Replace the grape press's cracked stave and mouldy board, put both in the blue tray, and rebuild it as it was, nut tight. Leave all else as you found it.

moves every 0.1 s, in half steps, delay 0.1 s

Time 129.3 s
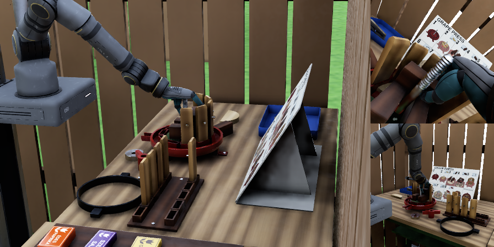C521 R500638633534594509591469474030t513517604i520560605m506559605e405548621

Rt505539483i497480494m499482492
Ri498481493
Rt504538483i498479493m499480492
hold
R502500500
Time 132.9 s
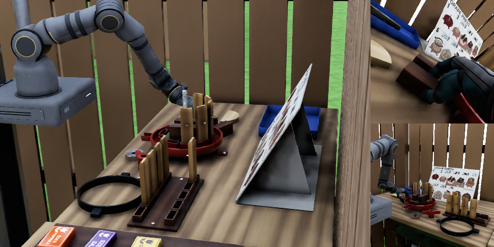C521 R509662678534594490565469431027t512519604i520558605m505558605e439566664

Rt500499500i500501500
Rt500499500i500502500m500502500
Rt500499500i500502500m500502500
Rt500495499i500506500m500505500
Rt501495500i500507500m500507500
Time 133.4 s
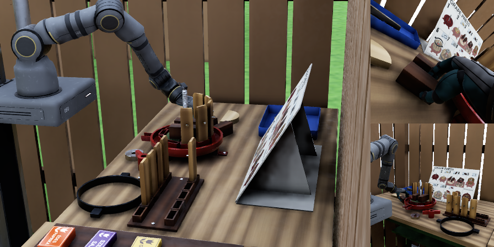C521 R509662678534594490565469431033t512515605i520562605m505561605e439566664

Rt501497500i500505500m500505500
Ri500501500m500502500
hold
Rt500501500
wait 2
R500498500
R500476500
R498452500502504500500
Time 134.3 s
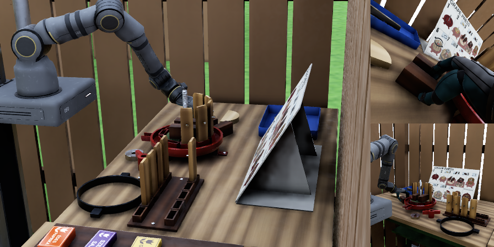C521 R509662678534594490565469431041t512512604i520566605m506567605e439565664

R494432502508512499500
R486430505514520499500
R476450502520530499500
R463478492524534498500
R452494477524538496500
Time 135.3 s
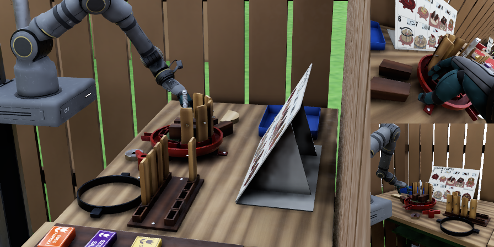C521 R494645668537593501528490405041t512512604i520566605m506567605e427546653

R451438397520538493500
R459438395520538493500
R469450394521540491500
R479466397521540491500
R492506412521538489500
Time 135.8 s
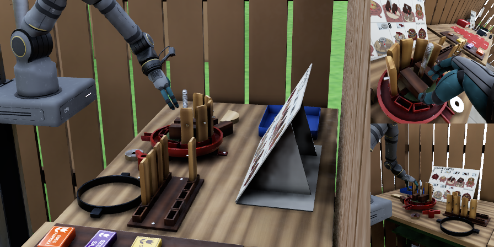C521 R485632645544590504498505400041t512512604i520566605m506567605e411533647

R505542431521536489500e513526459
R511572457517532489500
R510582477513528491500
R506576494
R502560500
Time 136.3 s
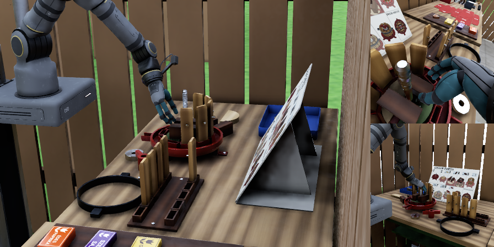C521 R486642633552585504475520405041t513512604i520566605m506567605e417542639

R500538500500502498500
hold
hold
hold
Rt500503500i500497500m500497500
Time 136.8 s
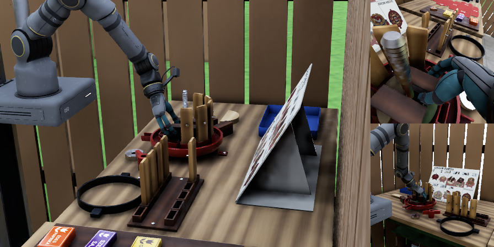C521 R486648633553585503473520406041t513512604i520566605m506566605e420545639

Rt500505500i500495500m500495500
Rt500505500i500495500m500495500
Rt500504500i500495500m500495500
Rt500504500i500495500m500495500
Rt500499500i500495500m500499500
Rt500501500i500499500m500499500
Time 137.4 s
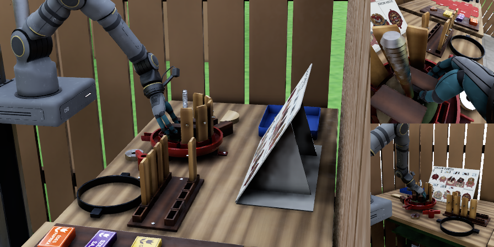C521 R486648633553585503473520406030t513517605i520559606m506560606e420544639

Rt501517496i499493498m500492497
Rt503532489i498486496m499485494
Rt505540482i497481493m499480491
Ri498481493
Rt505538482i498479492m499479491
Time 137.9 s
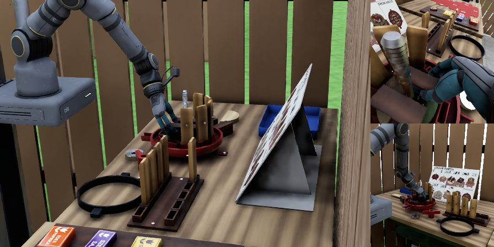C521 R486648633553585503473520406026t513520604i519558605m506559605e420544639

hold
hold
R500498500
R494478500
R484458499
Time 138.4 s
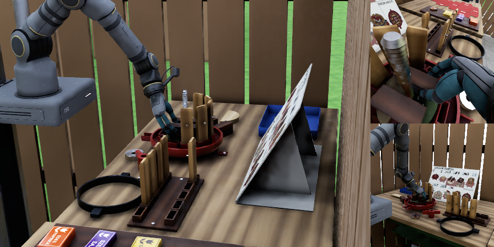C521 R486647633553585503473520406026t513520604i521558605m506559605e419544639

R455444493502498500500
R425446487502496498500
R402464471502494498500
R395486457500494496500
R411510436502492496500
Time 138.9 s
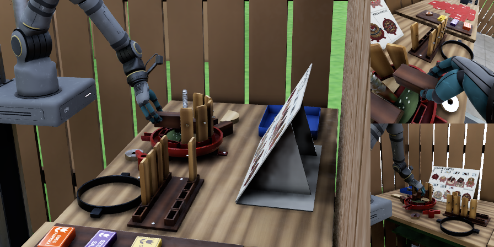C521 R470637629555584506477522405026t513520604i521558605m506559605e404530644

R440526420502490496500e464496472
R486538407504490496500
R523544400502490496500
R556548404502488498500
R572552413500486500500
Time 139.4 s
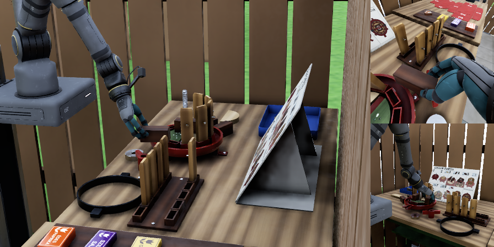C521 R467644610556582512485524404026t513520604i521558605m506559605e402535633

R574558433498484504500
R563564454494482506500
R539562479494482506500
R516558497494484504500
R502548504496490502500
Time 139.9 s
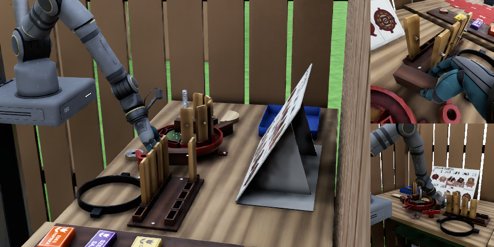C521 R478657601551584517497522402026t513520604i521558605m506559605e410548624

R498538504
R500522500
R500510500
hold
hold
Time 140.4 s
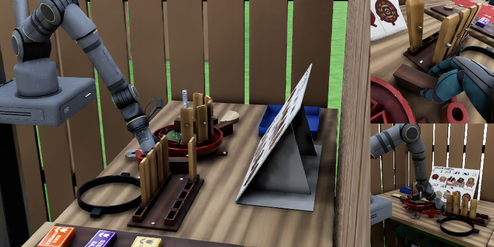C521 R478662601551585517498521402026t513520604i521558605m506559605e412552622

Rt504530488i498484495m498484494
Rt501511498i499494499m499494499
Rt500499500i500501500m501500500
Rt500499500i500501500m501501500
Rt500499500i500502500m501502500
Rt500499500i500502500m500502500
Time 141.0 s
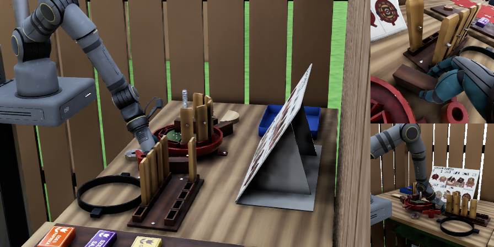C521 R478662601551585517498521402031t512517605i521560606m507561606e412552622

Rt500495499i500505499m500505499
Rt500493500i500506500m499506500
Rt500496500m499504500
Ri499502500m499501500
Rt500501500
hold
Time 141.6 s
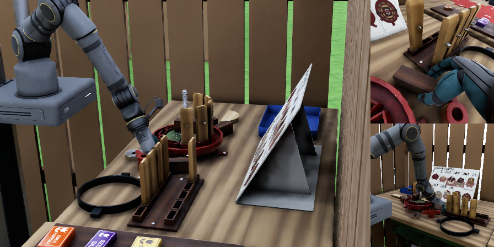C521 R478662601551585517498521402041t512512604i520566605m506567605e412552622

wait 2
R500498500
R500478500
R500452502498500502500e486460523
R501434512494504504500
R502428526491506509500
R512438559489510513500
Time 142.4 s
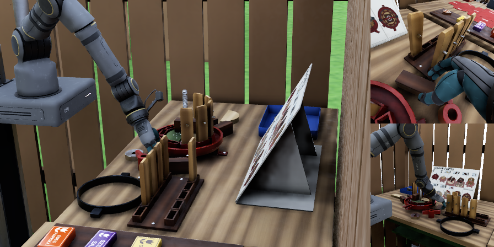C521 R478653602550586515497519402041t512512604i520566605m506567605e410544628

R520452593489512517500
R528464616489514521500
R533470628490512523500
R535470630492512523500
R537470628494514522500
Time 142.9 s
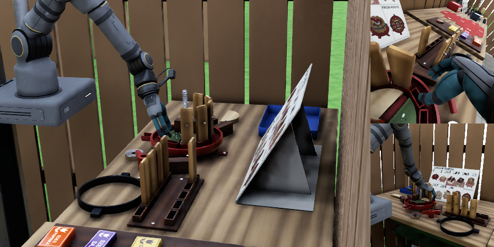C521 R483643623538592503486509401041t512512604i520566605m506567605e417539643

R536474618494516526500
R533486604496516528500
R525510572498514524500
R515536537499510518500
R507550512499506510500
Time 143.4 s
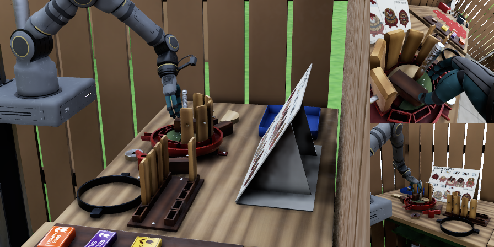C521 R490640646520598496474501403041t512512604i520566605m506566605e428548650

R502550502
R500534498
hold
R500506498
hold
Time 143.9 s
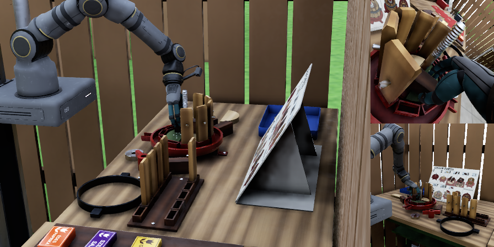C521 R490648647517598495473500404041t512512604i520566605m506566605e431552651

hold
Rt500505500i500495500m500495500
hold
Rt500505500m500495500
Rt500504500i500496500m500495500
Rt500504500i500496500m500495500
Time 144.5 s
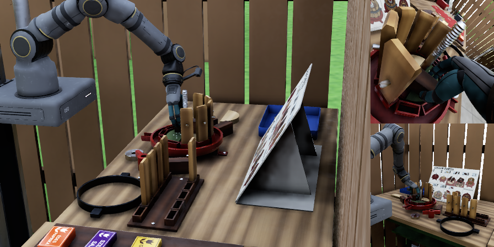C521 R490648646517598495473500404031t512517604i520561605m505561605e431552651

Rt500499500i500496500m500495500
Rt501507499m500497499
Rt502524493i499491498m499490496
Rt504538485i498485495m499484493
Rt505539482i498482494m499482492
Rt505539482i498479493m499480491
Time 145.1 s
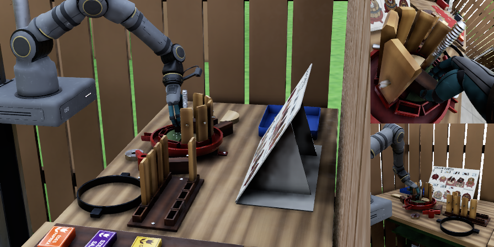C521 R490648646517598495473500404026t513520604i520559605m505558605e431552651

hold
hold
Rt504539481m500480491
R498490500
R494470504e487482493
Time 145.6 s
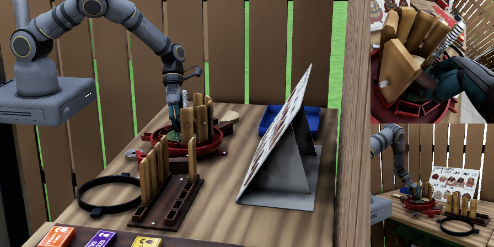C521 R490647646517598495473500404025t512520604i521558605m505558605e431552651

R483462513
R462470529
R441492546
R422510561
R427514571
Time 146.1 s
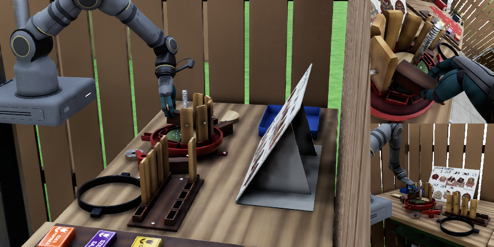C521 R481642654517598495473500404025t511520604i521557605m506558605e427546652

R447502578
R484496589t507539481
R519498599
R545512605
R555530604
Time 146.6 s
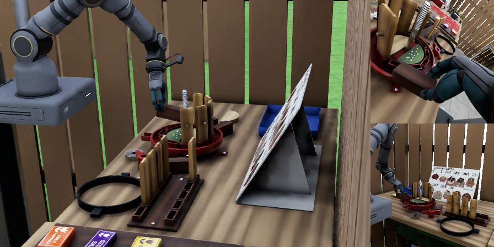C521 R478643674517598495473500404025t512520604i521558605m506558605e430548660

R555550598500498500500
R550566591
R541572575
R528568552
R516558529
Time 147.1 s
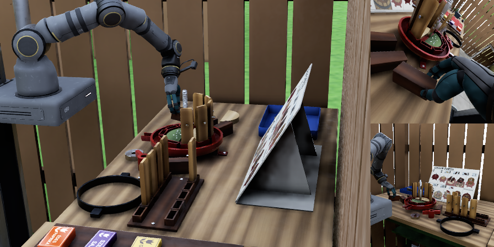C521 R488656693516599495473499404025t512520604i521558605m506558605e439567675

R507544512
R502530504
hold
Rt507539480i496479492
hold
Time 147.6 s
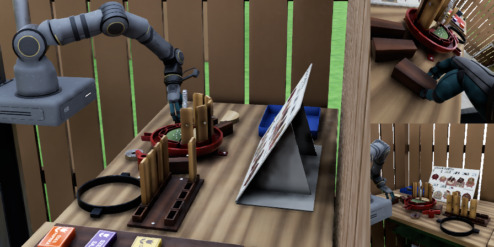C521 R489662695517598495473500404025t512520604i521558605m506558605e440572677

hold
R500504498t503522493i499489497m499489496
Rt499500500i501500500m501500500
Rt499499500i501501500m500501500
Rt500499500i500502500m500502500
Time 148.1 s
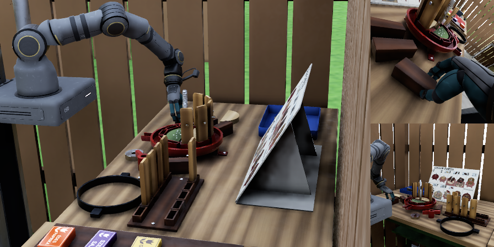C521 R489662694517598495473500404029t513517605i521559605m506559606e440572677

Rt500499500i500502500m500502500
Rt500499500i500502500m500503500
Rt500493500i500507500m500507500
Rt500495500i499506500
Ri499504500m500503500
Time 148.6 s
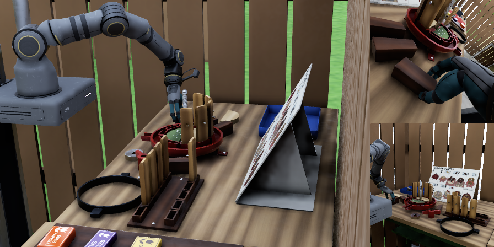C521 R489662694517598495473500404041t512512605i521565605m506566606e440572677

Rt500500499
Rt500501500
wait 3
R500490498
R500466498
R499442492500498500500
R499424478502494500500
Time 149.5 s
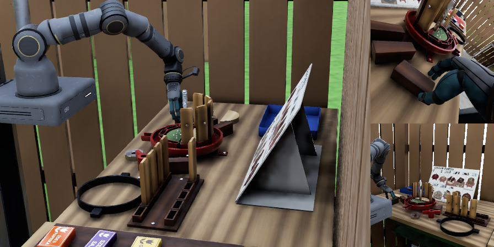C521 R489657694517598495474500404041t513513605i520566605m506566606e439568676

R495430452504486500500
R489448421506476500500
R483474395506466500500
R482492379508460499500
R479500371508458501500
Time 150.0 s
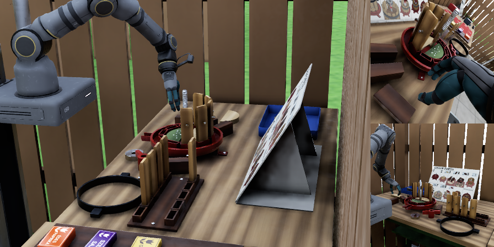C521 R487646677518598503493504400041t513513605i520566605m506566606e432551661

R477502371508458503500
R477502373508460505500
R478500379508462505500
R481498395508466505500
R484498419506474504500
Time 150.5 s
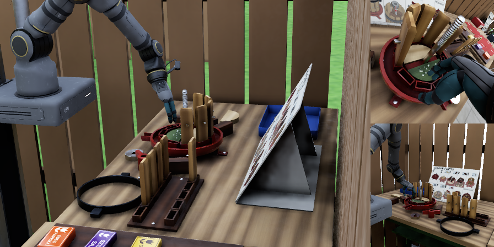C521 R482646650512598514523511403041t513513605i520566605m506566606e419540646

R490500449504482502500
R496502474
hold
hold
hold
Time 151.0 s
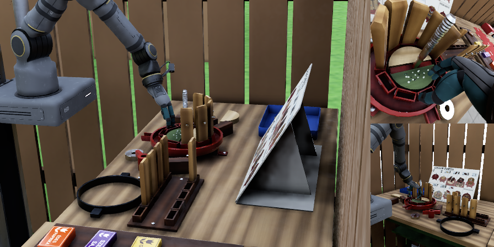C521 R481646644510598517530513406041t513513605i520566605m506566606e416538643

hold
Rt513505500i501509500m500504500
Rt535524494i501525496m500515501
Rt544543481i502539487m499543494
Rt531556467i502542478m498549487
Rt504554462i501526483m498540483
Rt489536474i500512490m499520487
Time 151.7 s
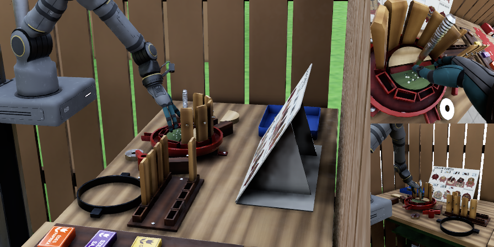C521 R481646644510598517530513406039t563560581i522611591m504612599e416538643

Rt487520487i500506494m500507494
Rt489510497i500501500m500496504
Rt483505504i501491509m500457517
Rt477500508i502483514m500418498
Rt470497507i502482513m501421463
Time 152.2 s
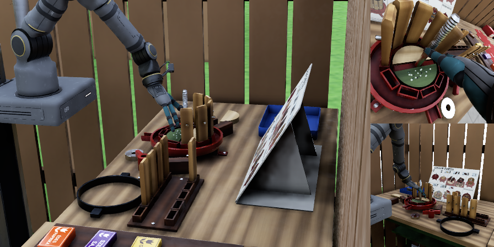C521 R481646645510598516533512406023t559570575i523613589m504598605e416538644

Rt474496502i501487508m501454450
Rt485495500i500491504m501488467
Rt495498499i500493503
Rt498498500i500495502m500500494
R502504498t499498500
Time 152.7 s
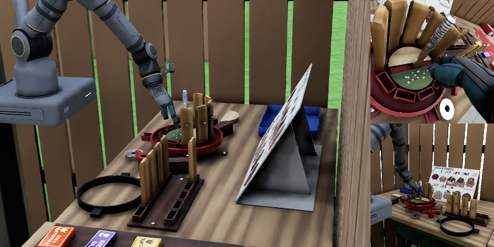C521 R481646644510598517530513406000t528567579i524594601m505533558e416538643

R514516495
R525532490e525532482
R529542488
R521544491
R508534495
